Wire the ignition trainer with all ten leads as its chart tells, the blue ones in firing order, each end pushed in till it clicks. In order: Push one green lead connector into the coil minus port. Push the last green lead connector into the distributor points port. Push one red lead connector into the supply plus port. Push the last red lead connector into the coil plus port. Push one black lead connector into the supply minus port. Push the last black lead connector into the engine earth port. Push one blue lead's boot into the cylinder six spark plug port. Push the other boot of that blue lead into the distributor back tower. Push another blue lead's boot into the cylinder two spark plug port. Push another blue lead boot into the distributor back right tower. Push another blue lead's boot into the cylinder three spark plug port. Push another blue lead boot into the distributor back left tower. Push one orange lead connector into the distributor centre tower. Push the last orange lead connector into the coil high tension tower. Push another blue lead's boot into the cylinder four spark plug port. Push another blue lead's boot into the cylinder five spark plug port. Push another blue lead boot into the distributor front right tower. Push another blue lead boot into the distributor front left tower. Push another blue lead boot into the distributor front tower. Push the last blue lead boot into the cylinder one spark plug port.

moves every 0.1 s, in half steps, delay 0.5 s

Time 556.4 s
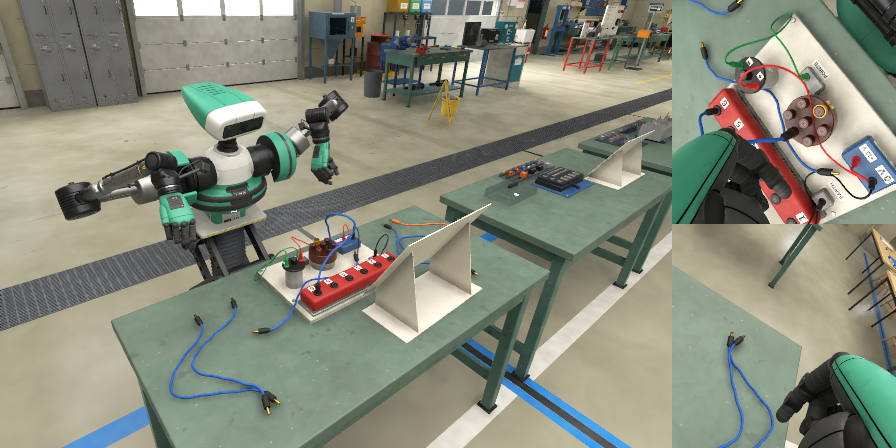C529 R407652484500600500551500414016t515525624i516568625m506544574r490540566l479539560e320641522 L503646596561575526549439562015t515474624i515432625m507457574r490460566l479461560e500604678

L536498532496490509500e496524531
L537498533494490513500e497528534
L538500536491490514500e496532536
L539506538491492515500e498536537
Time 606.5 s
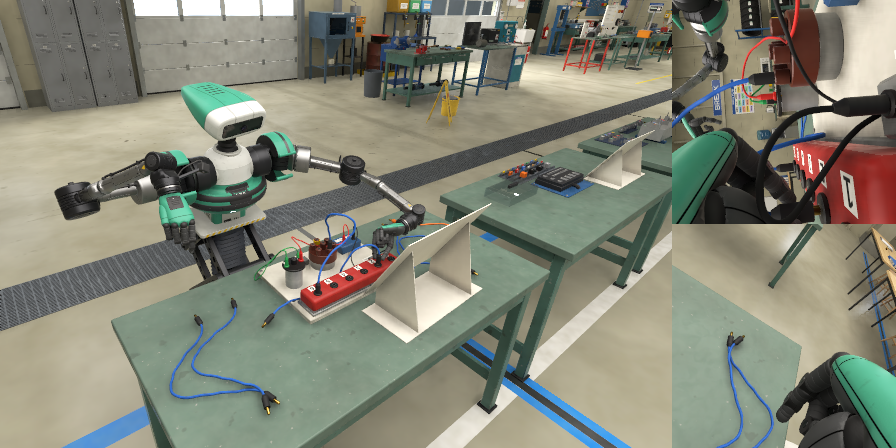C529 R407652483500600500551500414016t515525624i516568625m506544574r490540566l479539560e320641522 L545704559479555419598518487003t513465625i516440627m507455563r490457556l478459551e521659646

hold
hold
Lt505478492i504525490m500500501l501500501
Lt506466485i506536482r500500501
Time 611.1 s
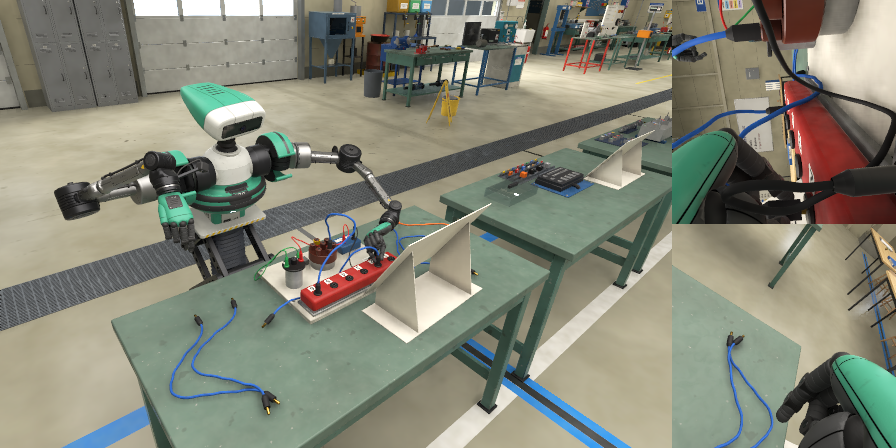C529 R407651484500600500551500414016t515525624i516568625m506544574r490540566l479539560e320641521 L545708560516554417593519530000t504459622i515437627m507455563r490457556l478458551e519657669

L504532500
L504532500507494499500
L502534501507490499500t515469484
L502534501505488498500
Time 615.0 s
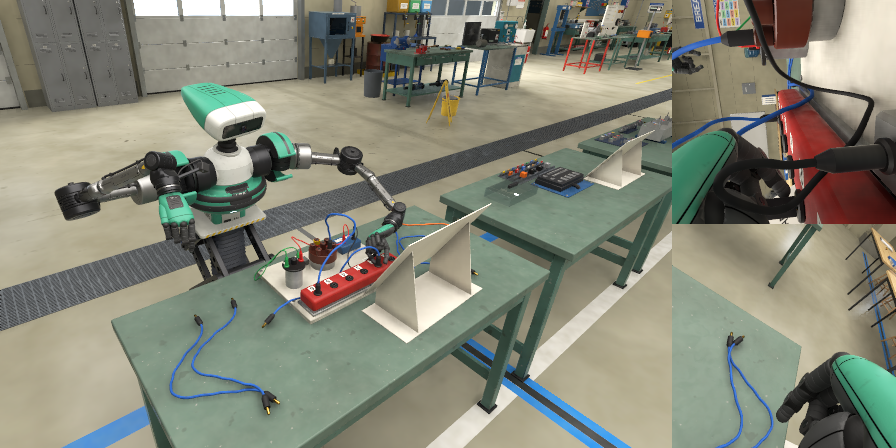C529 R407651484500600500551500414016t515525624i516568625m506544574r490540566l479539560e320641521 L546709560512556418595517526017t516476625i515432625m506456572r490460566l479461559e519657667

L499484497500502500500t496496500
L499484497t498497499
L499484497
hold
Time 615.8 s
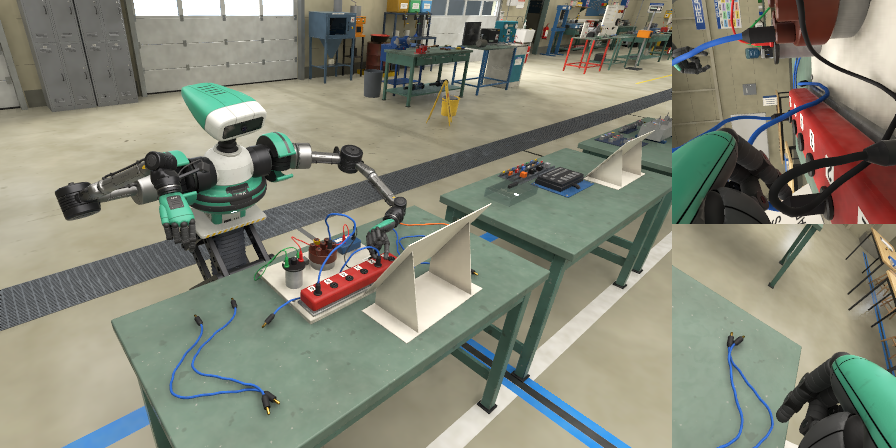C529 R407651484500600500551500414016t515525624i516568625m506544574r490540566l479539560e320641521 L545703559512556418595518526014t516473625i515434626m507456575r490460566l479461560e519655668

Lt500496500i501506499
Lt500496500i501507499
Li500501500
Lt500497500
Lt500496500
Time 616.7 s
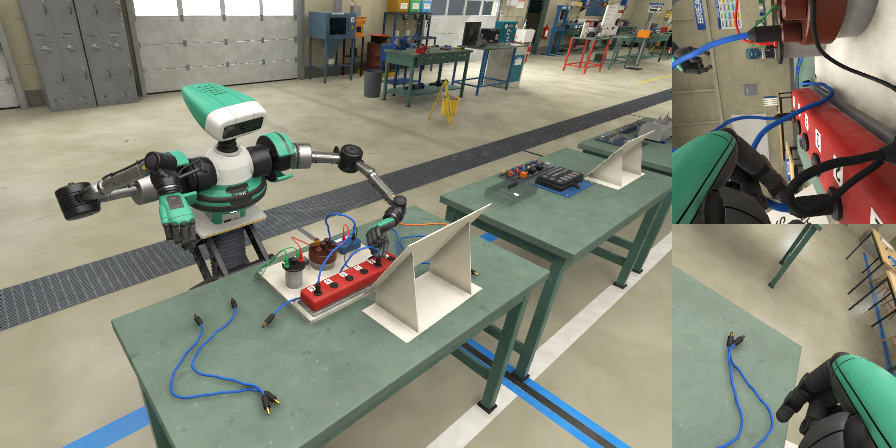C529 R407651484500600500551500414016t515525624i516568625m506544574r490540566l479539560e320641521 L545702559511556418595518526004t515466624i515439626m507456575r490460566l479461560e519655668

Lt501490496i502514495m500500498r500499498l500499499
Lt502484494i504520493m500500497r500500497l501500497
Li503519493l501499497
Lt502484494m500500497r500500497
Lt502480492i503522491m500500497r500500497l501500498
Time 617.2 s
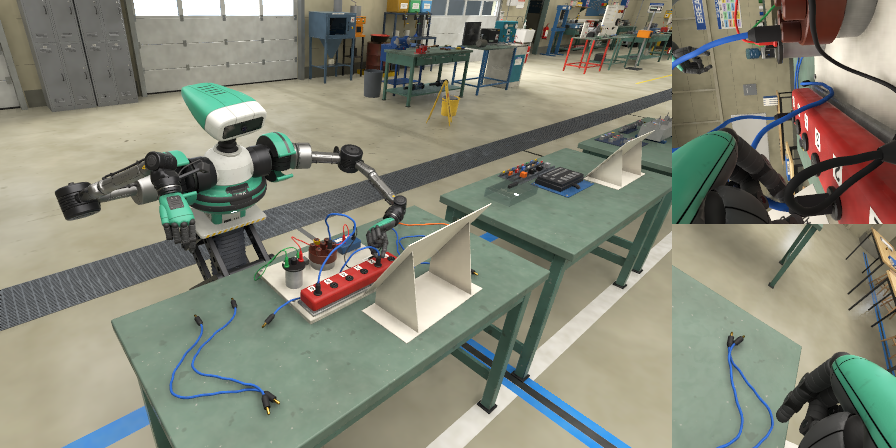C529 R407651484500600500551500414016t515525624i516568625m506544574r490540566l479539560e320641521 L545702559512556418595518526000t515463625i515438626m506456575r490460566l479461560e520655668

Lt502479491m500500497r500500497l500500498
Lt503476489i503526488m500500497r500500497l500500498
Lt503475488i497527486m500500497r500500497l500500498
Lt505473486i498529484m500500497l500499498
L504506502500496500500t508470483i504533480m500500497r500499498l500499498
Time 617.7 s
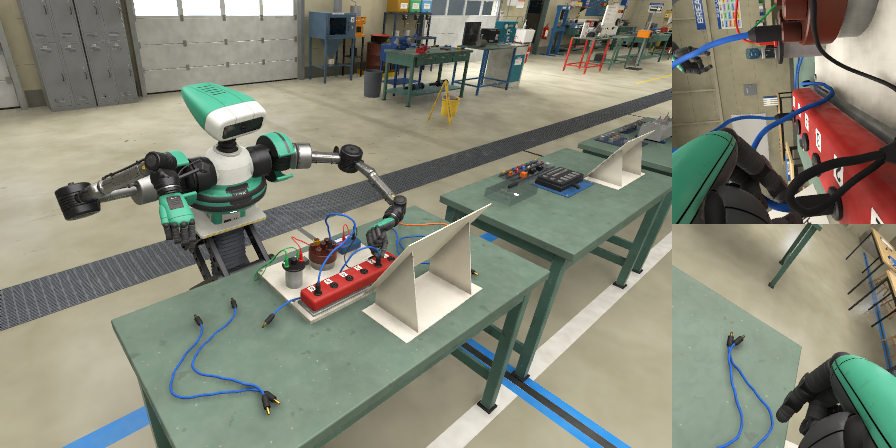C529 R407651484500600500551500414016t515525624i516568625m506544574r490540566l479539560e320641521 L545702559512556418595518526000t515461624i516441625m507456571r490460563l479460556e519655668

L501504503500490500500m500500497r500499498l500499498
L500506504500486500500t509471484m500500497
L500508504500484500500i506533481m500499498r499499499l500499499
L503510504503482499500
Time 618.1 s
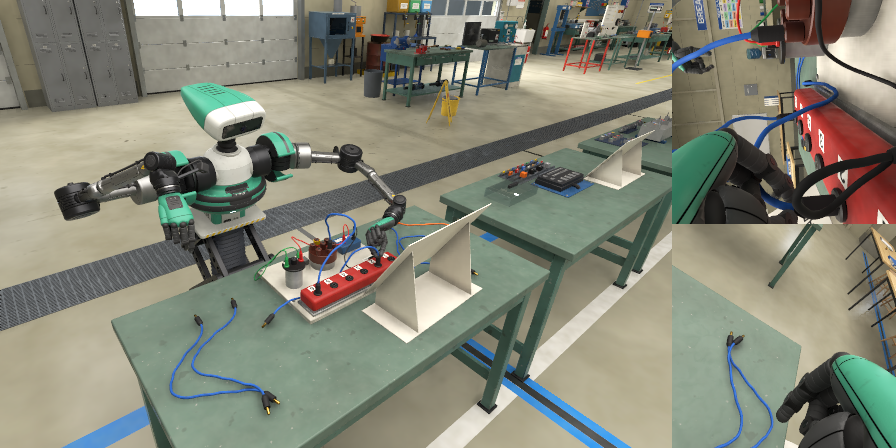C529 R407652484500600500551500414016t515525624i516568625m506544574r490540566l479539560e320641521 L545702558511556418595518525000t510457622i518443625m507456567r490460559l479460554e519655668

L503512504503482499500r500499499
L503514504500482500500r500498499
L503516504502484501500
L502518505502484501500
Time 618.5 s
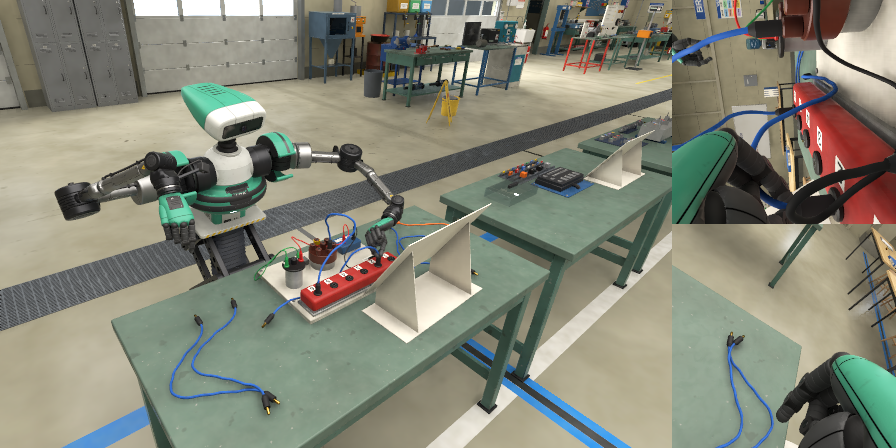C529 R407652484500600500551500414016t515525624i516568625m506544574r490540566l479539560e320641522 L545702558517556419593518532000t510455621i517444624m507456564r490459557l478459551e519655671

L502520505503482499500
L503522504503482499500
L503524504502482501500
L503526504504486502500
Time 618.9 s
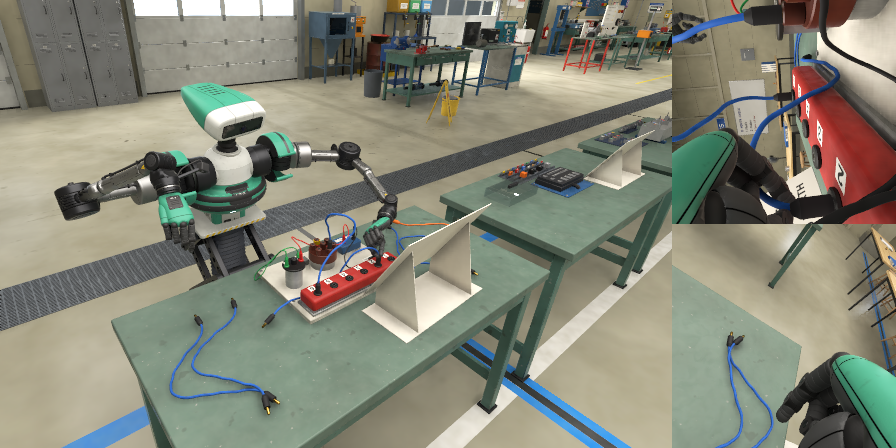C529 R407651484500600500551500414016t515525624i516568625m506544574r490540566l479539560e320641521 L545702558527555421588518543000t509455621i517444624m507455563r490457556l478458551e517654675

L505526504504492502500
L506528505
L506530505
L506532505
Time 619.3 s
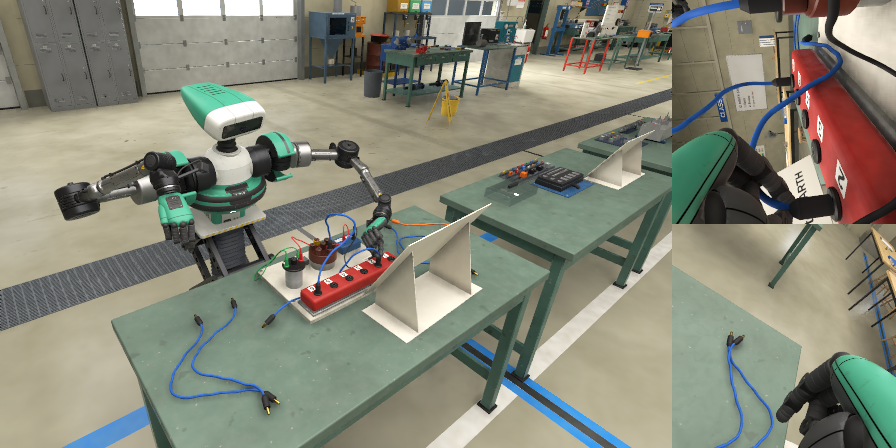C529 R407651484500600500551500414016t515525624i516568625m506544574r490540566l479539560e320641522 L545702558536555425583518553000t509455621i516444624m507455563r490457556l478458551e516654678

hold
hold
L506516507t511476488i506530484
L506504507t509491496i503516493m500502503r500501504l500501501
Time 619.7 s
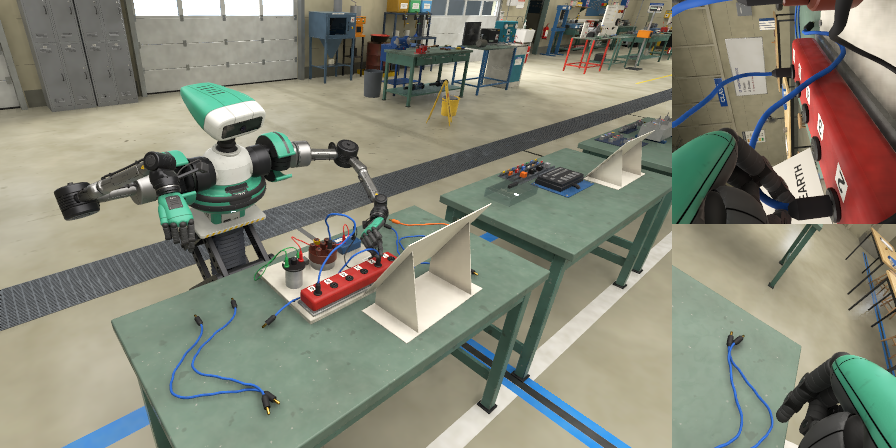C529 R407652484500600500551500414016t515525624i516568625m506544574r490540566l479539560e320641522 L544703558539555426580519557000t508455621i516444624m507455563r490457556l478458551e516654679

L506504505t507510502i500497499m500501508r500504505l501502505
Lt506519504i499489501m500501509r500502509l501502508
Lt508520504i499489501m499500508r500501506
Lt504514502i499492501m499500506r500500504
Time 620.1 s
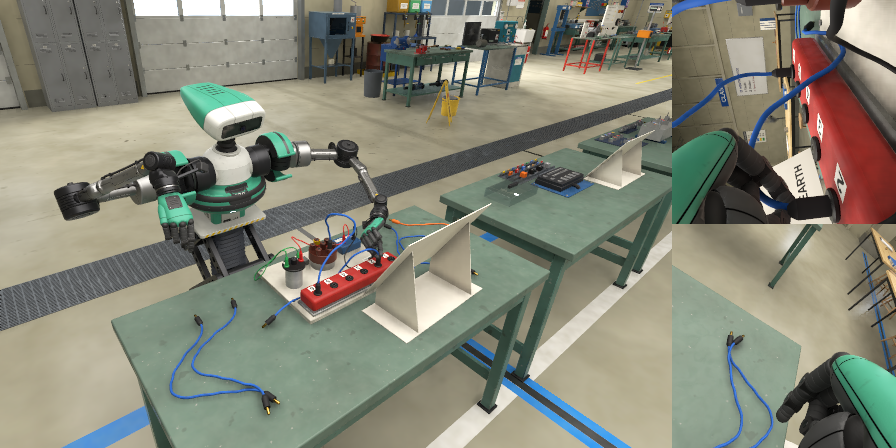C529 R407652484500600500551500414016t515525624i516568625m506544574r490540566l479539560e320641522 L544703558539555426580519557000t507455621i516444624m507455563r490457556l478458551e516654679

L500500500t501504500m499499505r500500502
Li499500500
L497496501t499503500i500498500
L496494505
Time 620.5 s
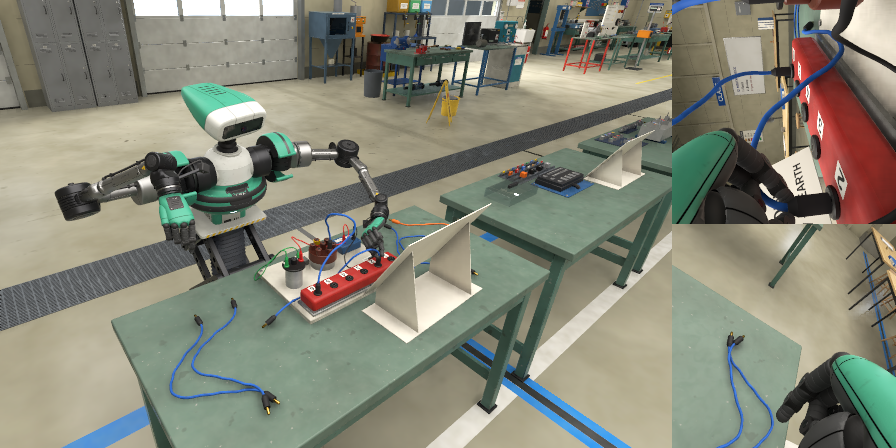C529 R407652484500600500551500414016t515525624i516568625m506544574r490540566l479539560e320641521 L545703559540556427580518558006t513467624i515436625m507457571r490460563l479461557e516654679

L494494508m500500499
L494494508t500501500
L495492506m500500498
L495492506
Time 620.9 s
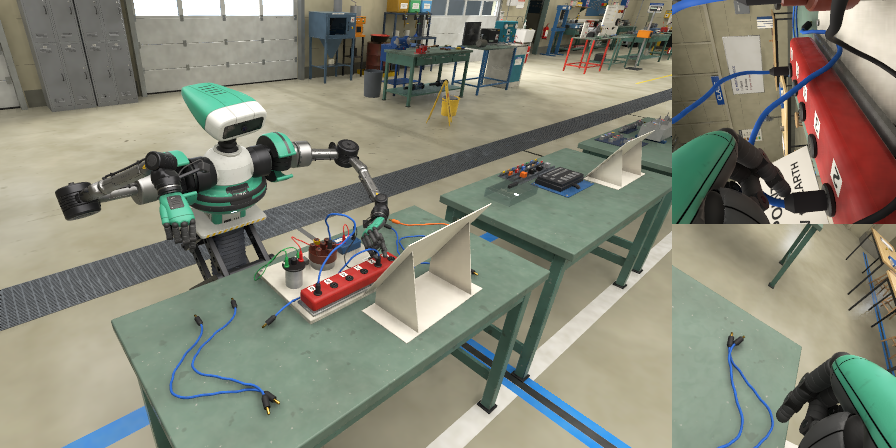C529 R407651484500600500551500414016t515525624i516568625m506544574r490540566l479539560e320641521 L545703559540556428580518558017t515475624i515431626m506456576r490460566l479460559e516654680

L494492508
L496492509m500501499
L496492509
L494494508t500501500i500499500
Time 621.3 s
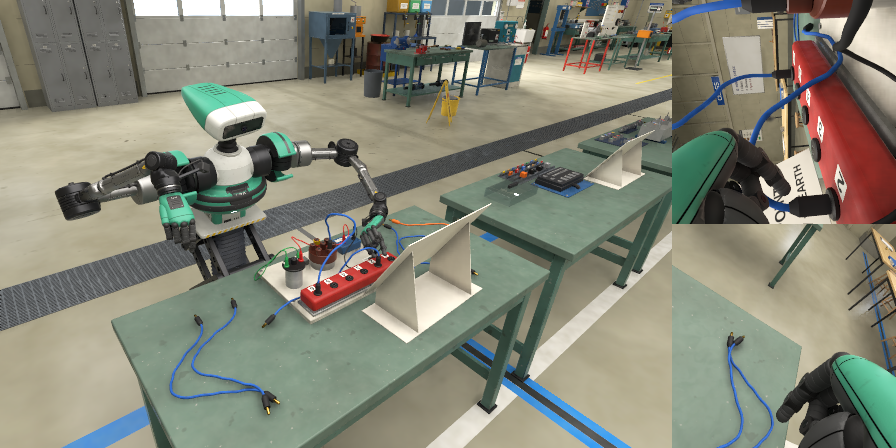C529 R407651484500600500551500414016t515525624i516568625m506544574r490540566l479539560e320641521 L544702561540556428580518558021t515478624i515429626m506456576r490460566l479460559e515653682

L493494506t500507500i500493500
L494492504t500512500i500488500
L494490504t500516500i499484500
L493492506t500512500
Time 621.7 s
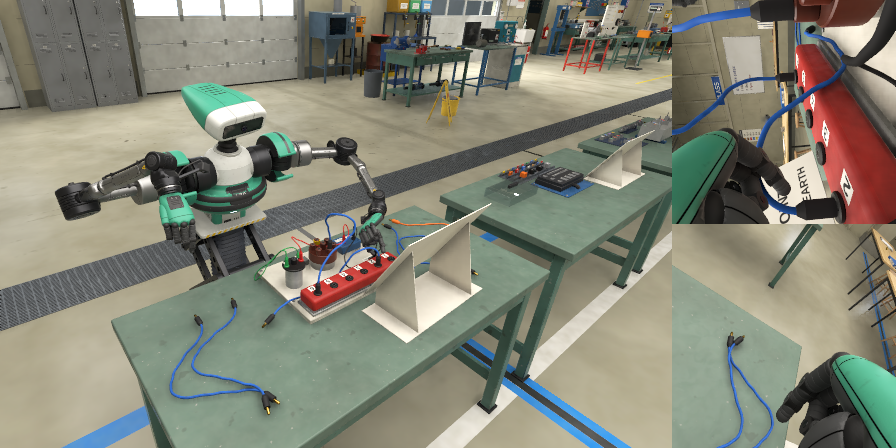C529 R407651484500600500551500414016t515525624i516568625m506544574r490540566l479539560e320641521 L543700562540556428580518558020t515478624i515429626m506456574r490460566l479460559e514652684

L493492506i500493500
L491492505
L492492503
L494492504
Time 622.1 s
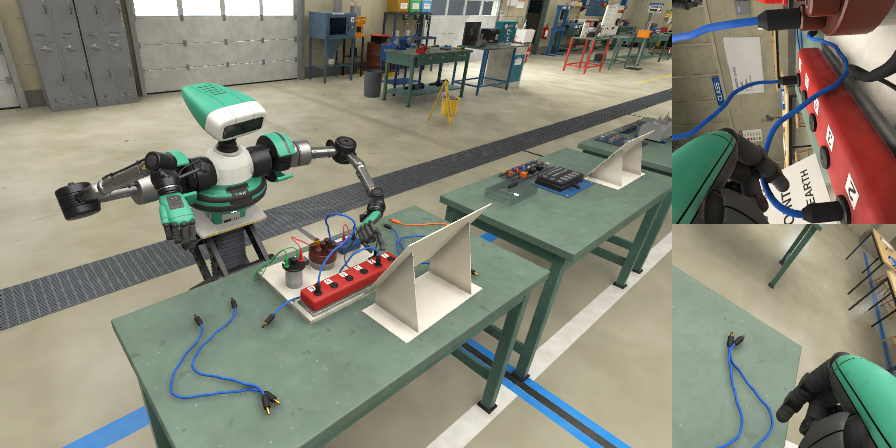C529 R407651484500600500551500414016t515525624i516568625m506544574r490540566l479539560e320641521 L542699563540556428580518558033t515486624i515420626m506457574r490460566l479460559e513652685

L493492506
L493490506
L492490503
L494492504
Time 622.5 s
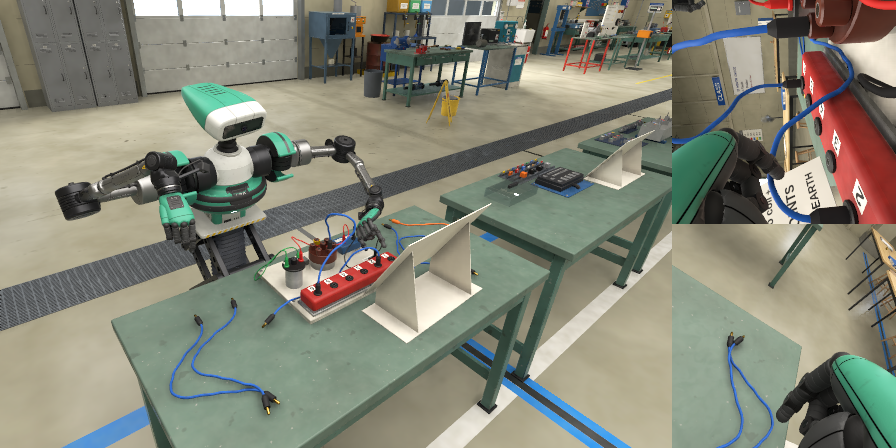C529 R407651484500600500551500414016t515525624i516568625m506544574r490540566l479539560e320641521 L540697564540556427580518558047t515495624i515411626m506457574r490460566l479460559e512651687

L493492506501500498500
L493492506
L492492503
L494492504
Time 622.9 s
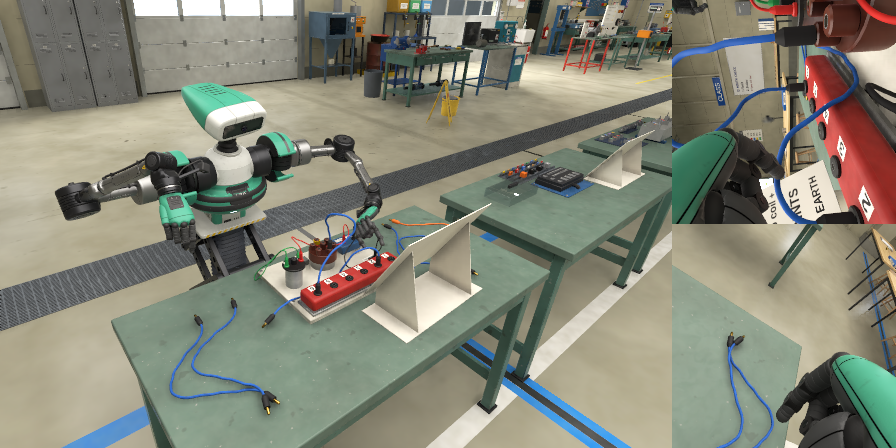C529 R407651484500600500551500414016t515525624i516568625m506544574r490540566l479539560e320641521 L539695565540556427580518558047t515496624i515411626m506457574r490460566l479460559e511651688

L493490506
L493490506
L494490504
L493490501
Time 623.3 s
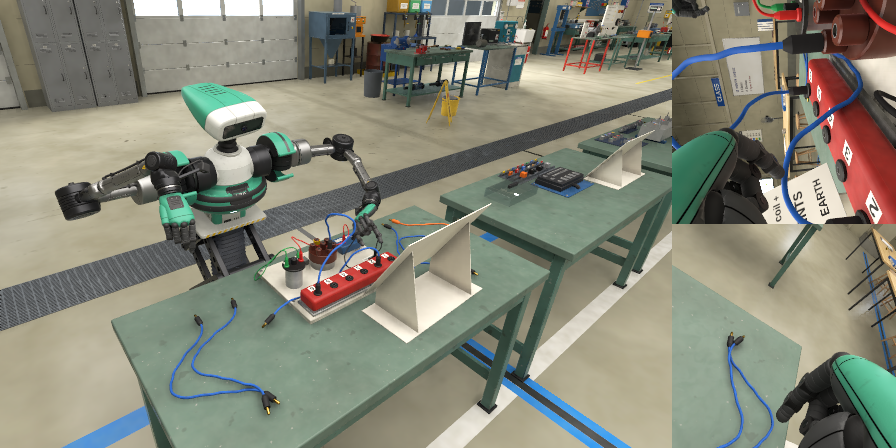C529 R407651484500600500551500414016t515525624i516568625m506544574r490540566l479539560e320641521 L537693566540556428580517558047t515496624i515411626m506457574r490460566l479460559e510650690

L493490501
L495490502
L495490502
L495490502
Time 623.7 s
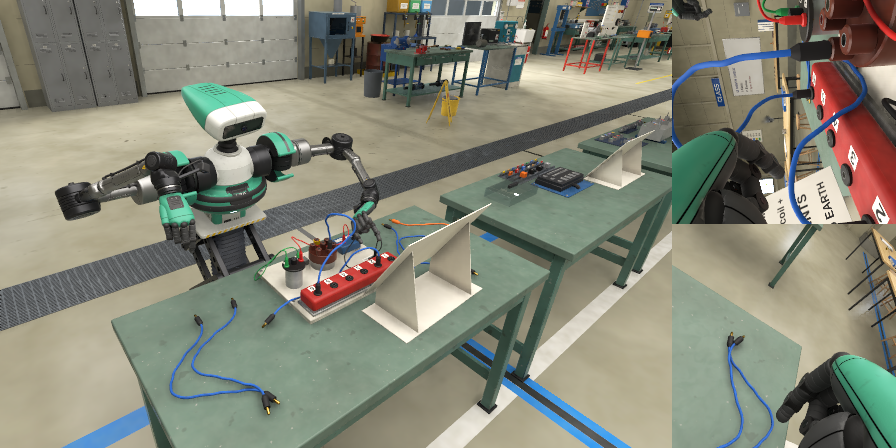C529 R407651484500600500551500414016t515525624i516568625m506544574r490540566l479539560e320641521 L536692567540556428580517558047t515496624i515411626m506457574r490460566l479460559e509650691

L495488502
L494488499
L494490499
L495490502
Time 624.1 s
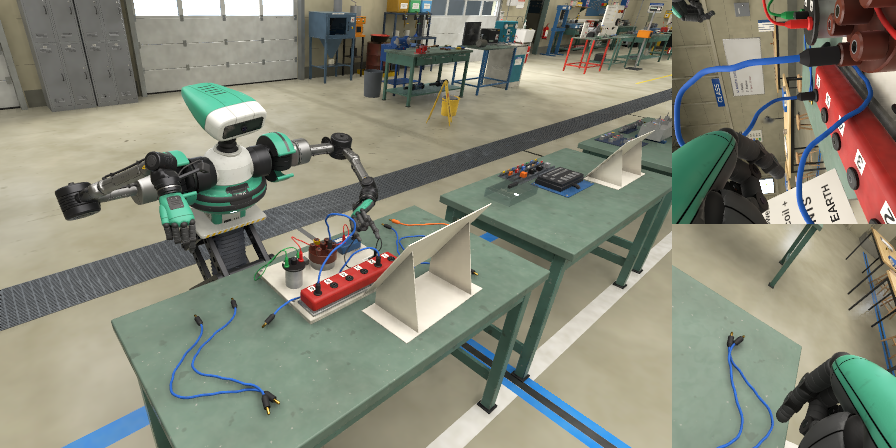C529 R407652484500600500551500414016t515525624i516568625m506544574r490540566l479539560e320641521 L534689567540556428580518558047t515496624i515411626m506457574r490460566l479460559e509650692

L495488502
L493488501
L493490501
L495490502
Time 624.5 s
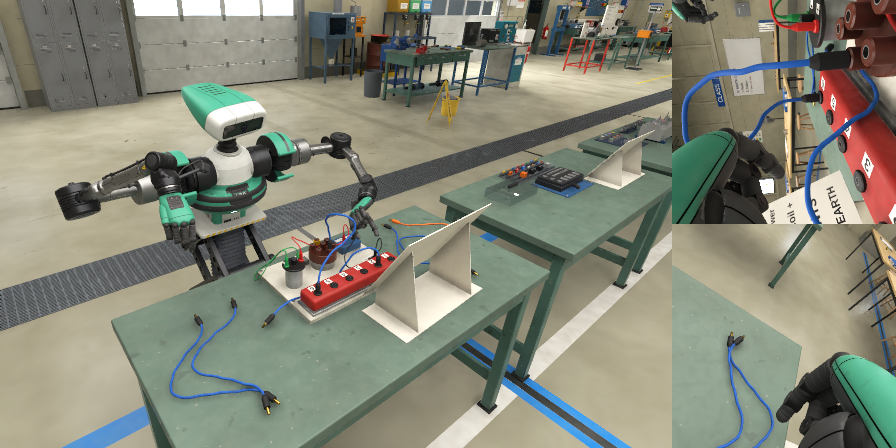C529 R407651484500600500551500414016t515525624i516568625m506544574r490540566l479539560e320641521 L533687567540556428580518558047t515496624i515411626m506457574r490460566l479460559e508649693

L495490502
L495490502
L495490502
L493490501
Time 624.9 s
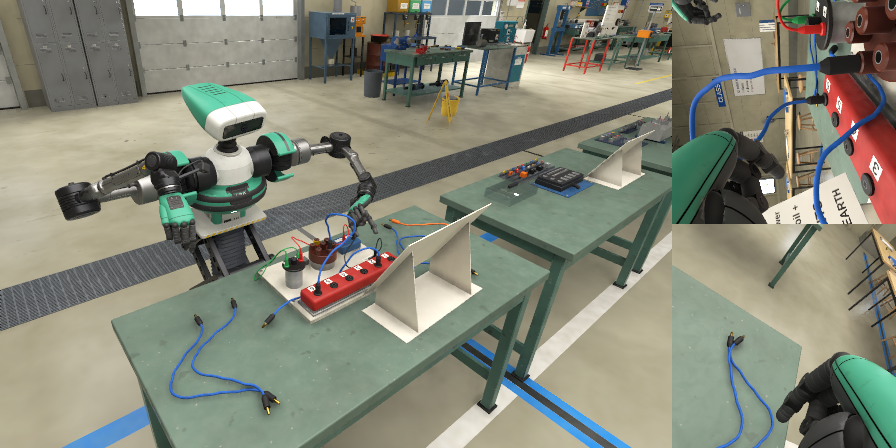C529 R407651484500600500551500414016t515525624i516568625m506544574r490540566l479539560e320641521 L532685568540556428580518558047t515496624i515411626m506457574r490460566l479460559e508649694

L493490501
L496488500
L496488500
L496488500
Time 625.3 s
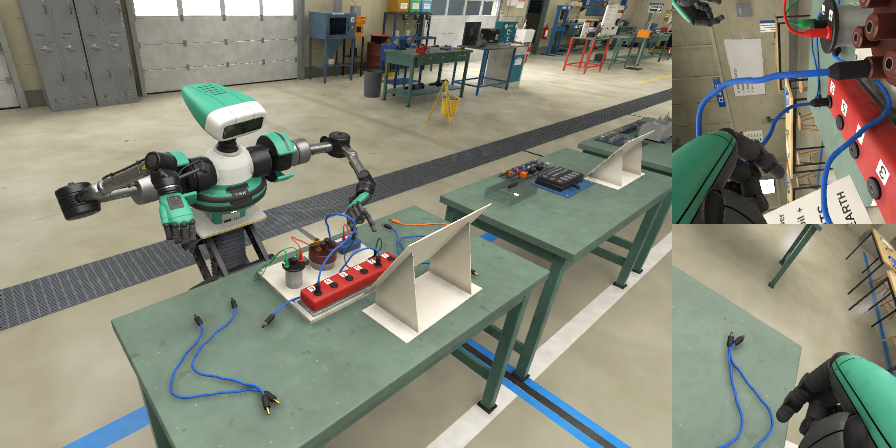C529 R407652484500600500551500414016t515525624i516568625m506544574r490540566l479539560e320641521 L531683568540556428580518558047t515496624i515411626m506457574r490460566l479460559e507649694

L496488500
L496488500
L496488500
L496488500
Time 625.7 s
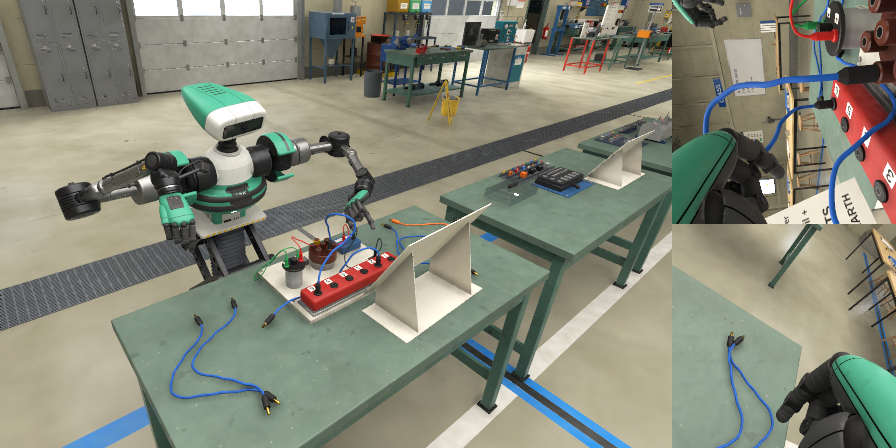C529 R407652484500600500551500414016t515525624i516568625m506544574r490540566l479539560e320641521 L530681568540556428580518558047t515496624i515411626m506457574r490460566l479460559e507649695

L496488500
L497488501
L496490503
L495490502
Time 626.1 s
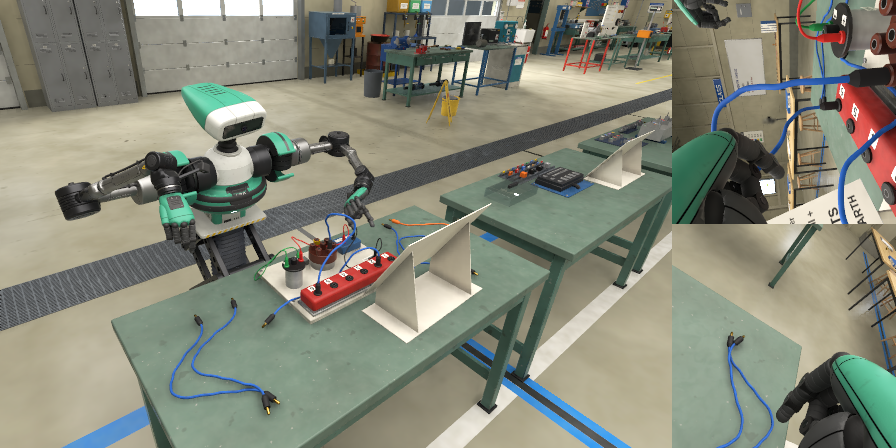C529 R407652484500600500551500414016t515525624i516568625m506544574r490540566l479539560e320641521 L529678568540556428580518558047t515496624i515411626m506457574r490460566l479460559e507648695

L496488500
L496488500
L497488501
L497488501
